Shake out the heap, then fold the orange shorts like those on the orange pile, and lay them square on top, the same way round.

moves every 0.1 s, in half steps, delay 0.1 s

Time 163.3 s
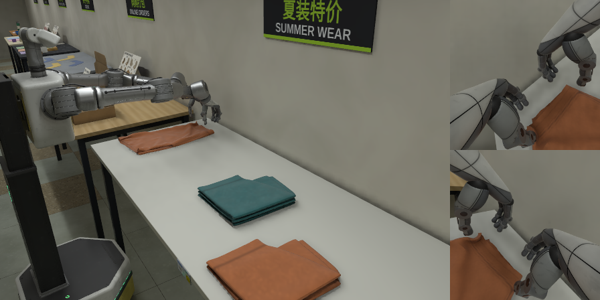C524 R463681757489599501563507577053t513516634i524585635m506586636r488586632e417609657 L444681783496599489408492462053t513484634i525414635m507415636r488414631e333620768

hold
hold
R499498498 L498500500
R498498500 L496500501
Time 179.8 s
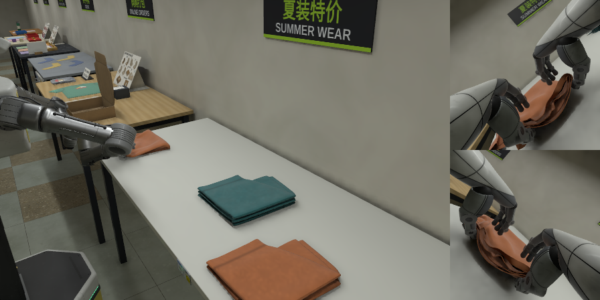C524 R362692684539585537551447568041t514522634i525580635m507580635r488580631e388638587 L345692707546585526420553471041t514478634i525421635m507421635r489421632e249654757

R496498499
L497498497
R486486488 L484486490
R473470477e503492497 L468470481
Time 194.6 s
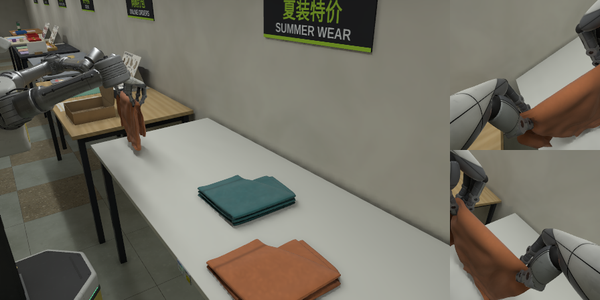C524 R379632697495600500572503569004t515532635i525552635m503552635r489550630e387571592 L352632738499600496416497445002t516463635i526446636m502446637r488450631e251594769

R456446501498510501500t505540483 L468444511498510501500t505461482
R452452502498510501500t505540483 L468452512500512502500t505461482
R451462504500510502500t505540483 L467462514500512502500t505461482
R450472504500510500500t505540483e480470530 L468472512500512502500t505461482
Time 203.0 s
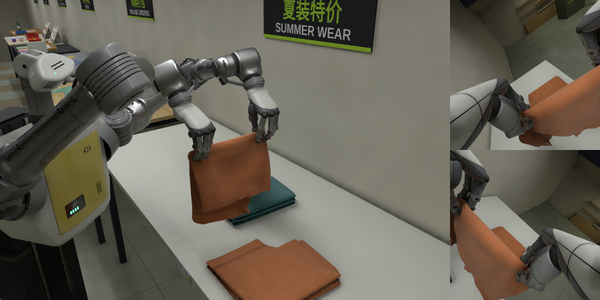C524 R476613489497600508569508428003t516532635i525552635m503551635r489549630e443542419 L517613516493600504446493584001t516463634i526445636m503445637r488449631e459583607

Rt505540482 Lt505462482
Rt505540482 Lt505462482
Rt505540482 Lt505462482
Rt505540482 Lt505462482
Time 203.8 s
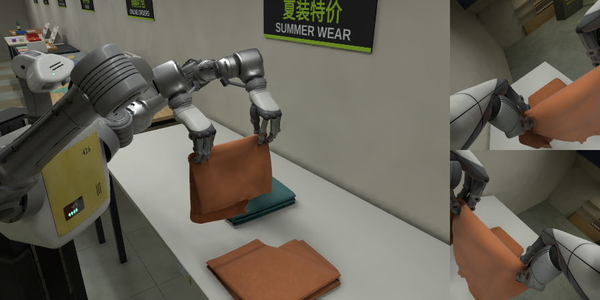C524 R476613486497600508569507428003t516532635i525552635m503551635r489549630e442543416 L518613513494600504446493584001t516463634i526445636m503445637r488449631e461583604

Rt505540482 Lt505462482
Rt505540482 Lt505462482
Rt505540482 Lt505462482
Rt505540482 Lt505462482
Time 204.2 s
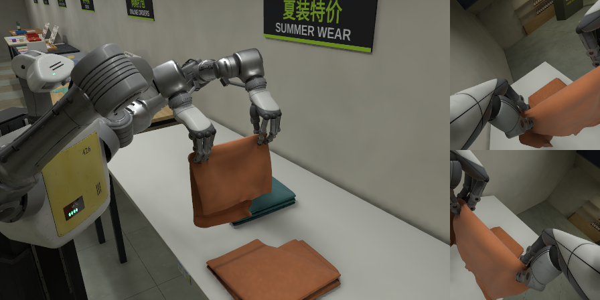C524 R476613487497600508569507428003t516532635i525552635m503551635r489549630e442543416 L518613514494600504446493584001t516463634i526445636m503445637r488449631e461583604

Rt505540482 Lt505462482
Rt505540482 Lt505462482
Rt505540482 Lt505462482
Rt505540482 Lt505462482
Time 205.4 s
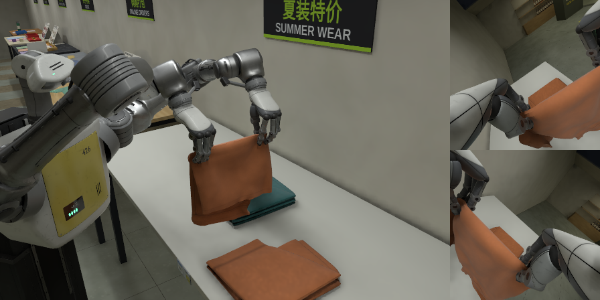C524 R476613487497600508569507428003t516532635i525552635m503551635r489549630e442543416 L518613513494600504446493584001t516463634i526445636m503445637r488449631e461583604

Rt505540482 Lt505462482
Rt505540482 Lt505462482
Rt505540482 Lt505462482
Rt505540482 Lt505462482
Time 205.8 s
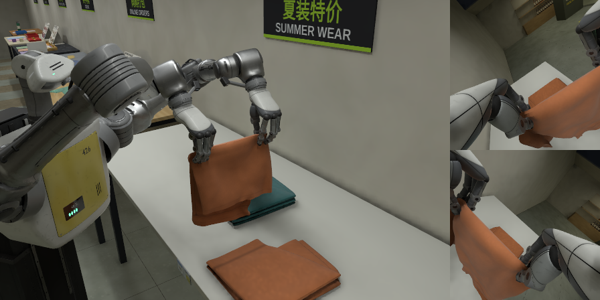C524 R476613487497600508569507428003t516532635i525552635m503551635r489549630e442543416 L518613513494600504446493584001t516463634i526445636m503445637r488449631e461583604

Rt505540482 Lt505462482
Rt505540482 Lt505462482
Rt505540482 Lt505462482
Rt505540482 Lt505462482
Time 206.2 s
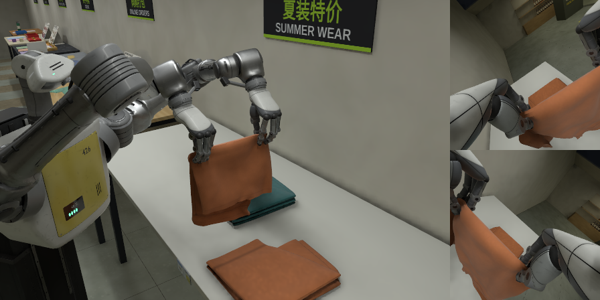C524 R476613487497600508569507428003t516532635i525552635m503551635r489549630e442543416 L518613513494600504446493584001t516463634i526445636m503445637r488449631e461583604

Rt505540482 Lt505462482
Rt505540482 Lt505462482
Rt505540482 Lt505462482
Rt505540482 Lt505462482
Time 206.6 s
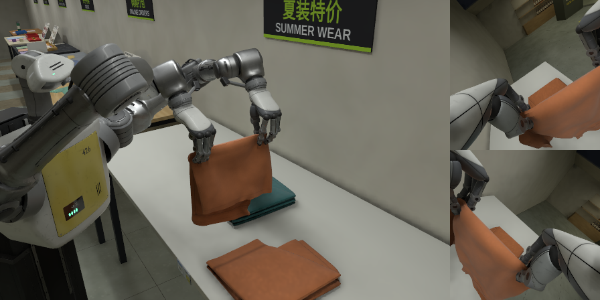C524 R476613487497600508569507428003t516532635i525552635m503551635r489549630e442543416 L518613513494600504446493584001t516463634i526445636m503445637r488449631e461583604

Rt505540482 Lt505462482
R499502496t505540482 L499500496t505462482
R503512488t505540482 L505512489502502500500t505462482
R507522479t505540482 L509524482t505462482
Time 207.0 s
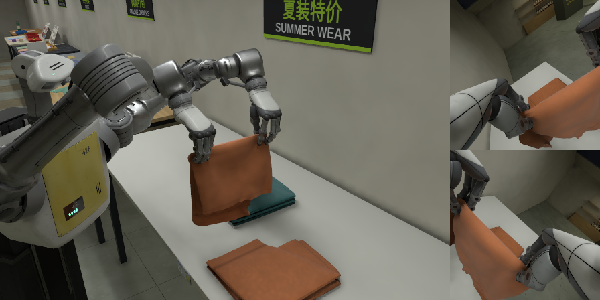C524 R476614486498600508569507428003t516532635i525552635m503551635r489549630e443543415 L518614513494600504447493584001t516463634i526445636m503445637r488449631e462583603

R510528476502502500500t505540482 L512528476501500502500t505462482
R510528478t505540482 L512526476501500502500t505462482
R509526480502500500500t505540482 L512526478502500500500t505462482
R510526478502500500500t505540482 L509526480t505462482
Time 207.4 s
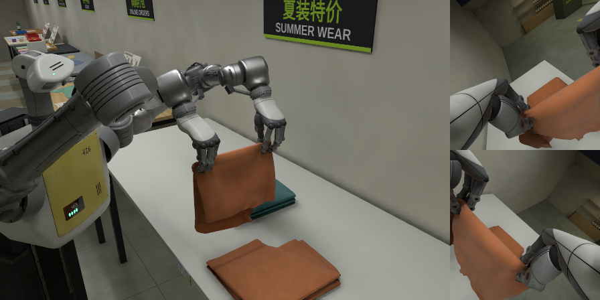C524 R479619483497600508568508427003t516532635i525552635m503551635r489549630e445546412 L521619509492600505447491584001t516463634i526445636m503445637r488449631e466586601

R510526478502500500500t505540482 L509526480502502500500t505462482
R510528478502502500500t505540482 L509528480t505462482
R511528480502502500500t505540482 L512528478502500500500t505462482
R511528480503500503500t505540482 L512528478502500500500t505462482
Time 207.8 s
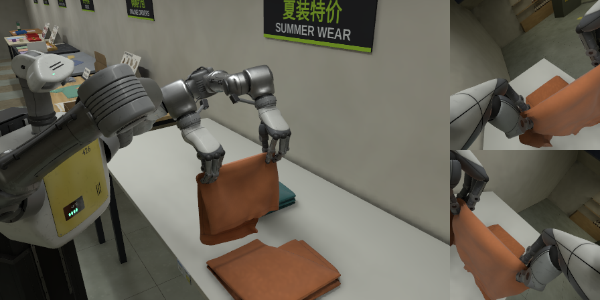C524 R482626478496599509568509427003t516532635i525552635m503551635r489549630e447550408 L524626505491599506448490585001t516463634i526445636m503445637r488449631e471590597

R509528480t505540482 L511526480502500500500t505462482
R510528478502500500500t505540482 L509528480502500500500t505462482
R509528480t505540482 L509528480502500500500t505462482
R509528480502500500500t505540482 L509526480502500500500t505462482
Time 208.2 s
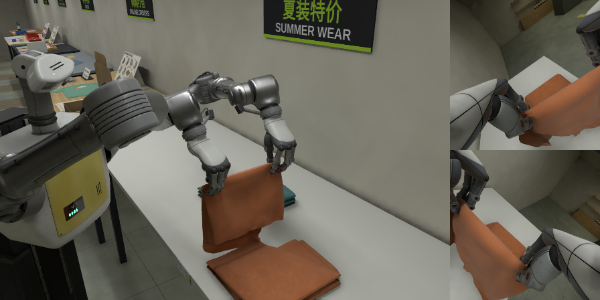C524 R485633474495599511568512427003t516532635i525552635m503551635r489549630e449556403 L527633501490599508448488584001t516463634i526445636m503445637r488449631e476594593

R509528480t505540482 L509528480t505462482
R509528480504500501500t505540482 L511528482502500500500t505462482
R509530482t505540482 L509530482t505462482
R509530482502502500500t505540482 L509530482502500500500t505462482
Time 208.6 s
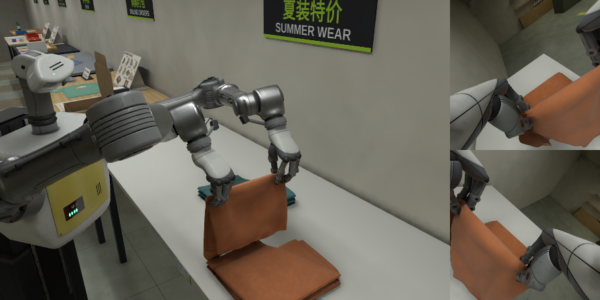C524 R487639471494599512568513428003t516532635i525552635m503551635r489549630e451559400 L529639497489599509448487584001t516463634i526445636m503445637r488449631e479597590

R509530482502502500500t505540482 L509530482502500500500t505462482
R509530482502500500500t505540482 L509528482502500500500t505462482
R509530480504500501500t505540482 L509528482502500500500t505462482
R509528480t505540482 L509528482502500500500t505462482e516514477
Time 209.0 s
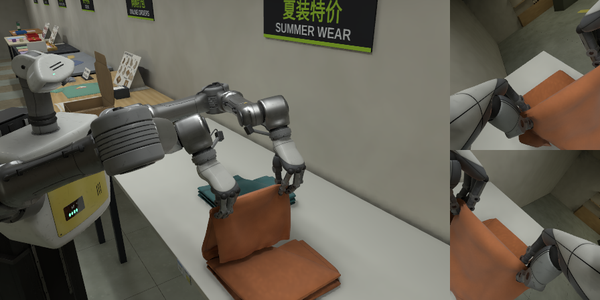C524 R490647467493599514568515428003t516532635i525552635m503551635r489549630e452566396 L532647493488599511448485584001t516463634i526445636m503445637r488449631e483602585

R509528480502500500500t505540482 L509528480502502500500t505462482e517510475
R509528482502500500500t505540482 L511528480502502500500t505462482e517518475
R509528480504500501500t505540482 L511528480502500500500t505462482e517522473
R512528478t505540482 L511526480504500501500t505462482
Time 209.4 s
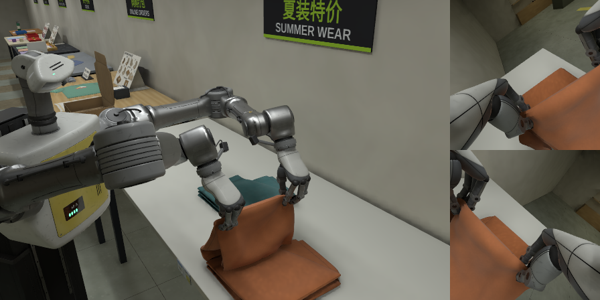C524 R493653463492598516567517428003t516532635i525552635m503551635r489549630e453571392 L535653489487598512448483584001t516463634i526445636m503445637r488449631e486605581

R512526478501500502500t505540482e502518484 L512524478t505462482
R512526476501500502500t505540482e502518486 L512526478502500500500t505462482
R512524476504500501500t505540482e501522482 L512526478502500500500t505462482
R512524476t505540482 L512524476502500500500t505462482
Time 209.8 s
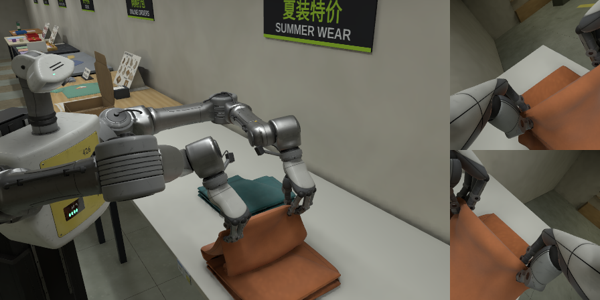C524 R496659458490598517567519428003t516532635i525552635m503551635r489549630e453575389 L538659485486598514448481583001t516463635i526445636m503445637r488449631e489609575

R512524476504502501500t505540482 L512522476502500500500t505462482
R512526476t505540482 L512524476504500501500t505462482
R512524476502500500500t505540482 L514524477t505462482
R513524474504500501500t505540482 L515524475502500500500t505462482
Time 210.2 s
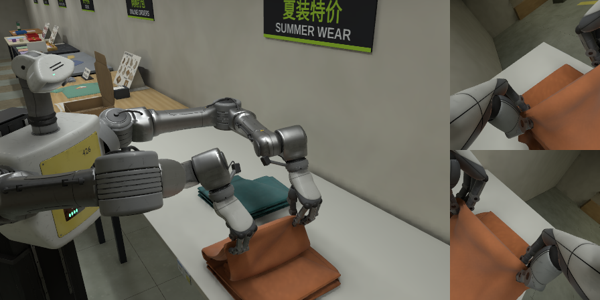C524 R499664454489598519567521428003t516532635i525552635m503551635r489549630e453578386 L541664481485598516448479583001t516463635i526445636m503445637r488449631e491611570

R515524475t505540482 L515524475502500500500t505462482
R515524475504500501500t505540482 L515524475504500501500t505462482
R513524474t505540482 L512524476t505462482
R513524474503500503500t505540482 L512522476502500500500t505462482
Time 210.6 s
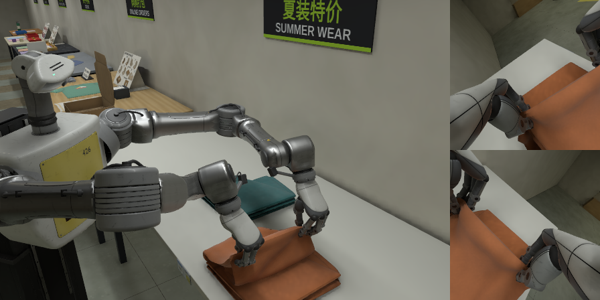C524 R503670449488597521567523429003t516532635i525552635m503551635r489549630e453583382 L545670476484597518449476582001t516463635i526445636m503445637r488449631e494614563

R514522477t505540482 L514522477502500500500t505462482
R514524477502500500500t505540482 L514522477504500501500t505462482
R512524476504500501500t505540482e499518489 L514524477t505462482
R513524474t505540482 L515524475502500500500t505462482
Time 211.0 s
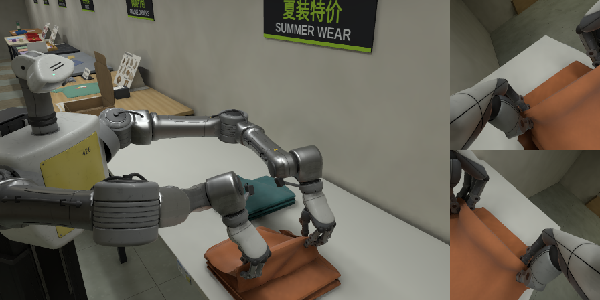C524 R506676444486596523566526430003t516532635i525552635m503551635r489549630e452588378 L548676470482596520449474582001t516463635i526445636m503445637r488449631e496618554

R513524474504502501500t505540482 L512524476502500500500t505462482
R512526476t505540482 L512522476504502501500t505462482
R514524477502500500500t505540482 L514522477504502501500t505462482
R514524477504500501500t505540482 L515524475t505462482
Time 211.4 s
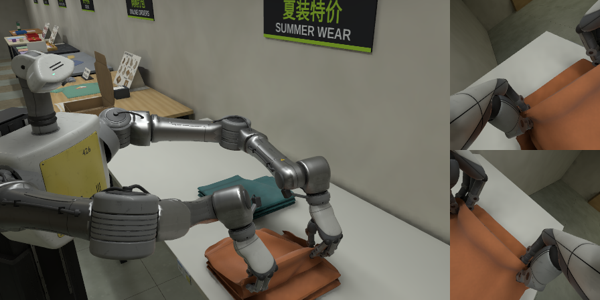C524 R509681439486596525566528430003t516532635i525552635m503551635r489549630e452591376 L551681466481596522450472582001t516463635i526445636m503445637r488449631e497620548

R515524475504500501500t505540482 L514524477502500500500t505462482
R512520478t505540482 L511520480502500500500t505462482
R505512487t505540482 L505512489t505462482
R499502496t505540482 Lt505462482
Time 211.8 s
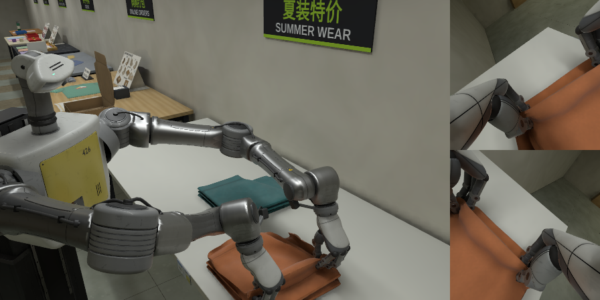C524 R513686435484595527566530431003t515532635i525552635m503551635r489549630e451595374 L555687461480595523450469581001t516463635i526445636m503445637r488449631e498622539

Rt505540482 Lt505462482
Rt505540482 Lt505462482
Rt505540482 Lt505462482
R498500500t505540482 L499500498t505462482
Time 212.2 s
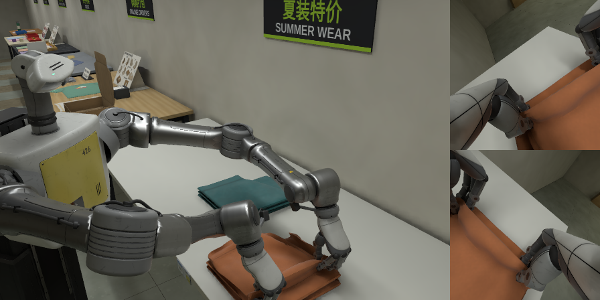C524 R513687434485595527566530431003t515532635i525552635m503551635r489549630e451596374 L555687461480595523450470581001t516463635i526445636m503445637r488449631e498623538

R500502498t505540482 L501502496t505462482
R503506497t505540482 L503504497t505462482
R503508495t505540482 L503506497t505462482
R503506495t505540482 L503504497500498500500t505462482
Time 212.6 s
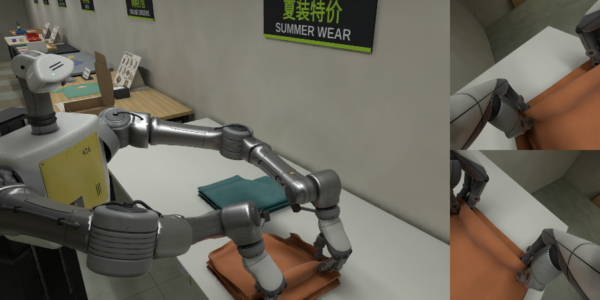C524 R514688434485595527566530431004t515532635i525552635m503551635r489549630e451597374 L556688460480595523450470581001t516463635i526445636m503445637r488449631e498623537

Rt505540482 Lt505462482
R500500500500500500500t505541482 L500500500t505462482
Rt505541482 Lt505462482
Rt505540482 Lt505462482
Rt505538484i494482491m503491494r500500499 Lt504464484i493521490m502513493r500498500
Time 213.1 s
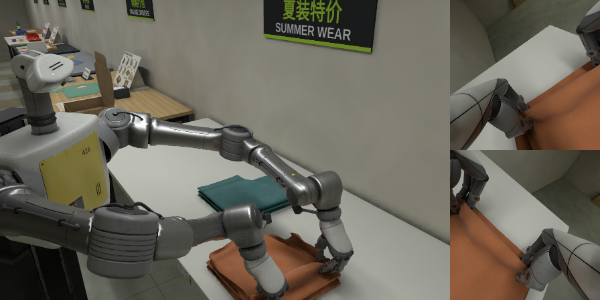C524 R514688433484595527566530431004t515532635i525552635m503551635r489549630e451597374 L556688460480595523449469581001t516463635i526445636m503445637r488449631e498624536

R498498500500500500500t502521493i499499499m503504499r500512502 Lt501483493i498501499m503499498r500485503
Rt498495499i500523502m501523501r499529503 L498498500t498510500i500481501m503479500r499469502
Rt497480500i502535501m501535502r500531501 Lt496525500i501472499m503472499r499468502
Rt496475500i499528499m501529499r500520499 Lt495529500i499473498m503472498r501478498
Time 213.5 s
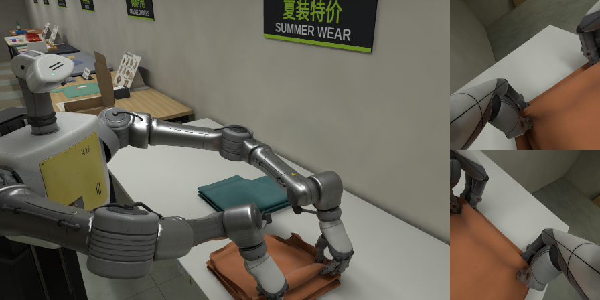C524 R514688433484595527566531431018t516533633i526565637m505567636r488570633e451597374 L556689460480595523449469581016t516465634i526434637m505432637r488427634e498624536

Rt497483500i498518498r501510499 Lt497518499i498482498m502484498r501491498
Rt499495500i498512498m501513499r500507499 Lt499505499i498493499m501494499r501495498
Rm500504499 L498498500t500499500i500498500
Rt500502500i500501500m500498500 Li500500501
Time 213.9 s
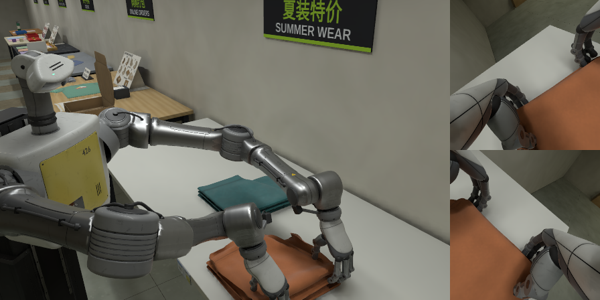C524 R514688433484595527566530431064t512512634i524591635m507592635r489587631e451597374 L556689460480595523449470581061t512488633i525411635m507411635r489412631e498624536

Ri500496501
hold
R499498498
R499498498 L498496500
